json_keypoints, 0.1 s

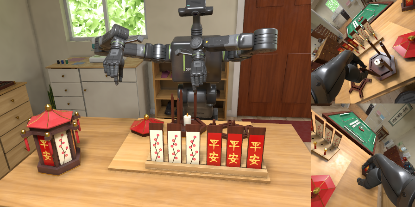R 510 -314 289, 6 0 -100, 100 1 6, 19, tips 15 23 124, 15 71 126, 7 43 74, -10 40 66, -22 39 60. L 358 8 200, 5 2 -100, -100 0 -5, 2, tips 16 -34 124, 17 -57 125, 7 -45 63, -10 -43 56, -22 -42 51. Base. Camera 1505 74 589, -91 -21 -37, -20 98 -6
{"right": {"points": [502.3, -314.2, 408.8, 490.3, -314.6, 287.9, 529.2, -314.3, 290.3], "thumb": [14.8, 23.4, 124.2], "index": [15.0, 71.2, 125.9], "middle": [6.5, 43.4, 74.3], "ring": [-9.7, 40.2, 65.7], "little": [-21.6, 39.0, 59.6]}, "left": {"points": [352.1, 5.6, 319.7, 347.2, 8.4, 199.4, 368.7, 8.5, 200.4], "thumb": [15.9, -34.3, 123.8], "index": [16.6, -56.9, 125.2], "middle": [6.7, -44.7, 62.5], "ring": [-10.3, -42.9, 56.2], "little": [-21.9, -41.7, 50.9]}, "base": [0.0, 0.0, 0.000]}

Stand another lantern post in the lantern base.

{"right": {"points": [502.3, -313.7, 408.9, 490.5, -314.3, 288.0, 529.0, -314.0, 290.4], "thumb": [15.0, 23.4, 124.2], "index": [14.4, 70.0, 125.6], "middle": [6.5, 43.4, 74.4], "ring": [-9.7, 40.4, 65.7], "little": [-21.4, 39.0, 59.6]}, "left": {"points": [351.9, 6.3, 314.7, 347.7, 9.1, 194.4, 367.7, 9.1, 195.3], "thumb": [18.1, -48.1, 119.0], "index": [18.2, -44.6, 120.6], "middle": [6.6, -44.7, 62.4], "ring": [-10.4, -43.2, 56.0], "little": [-21.3, -40.9, 51.2]}, "base": [-0.1, 0.1, 0.000]}
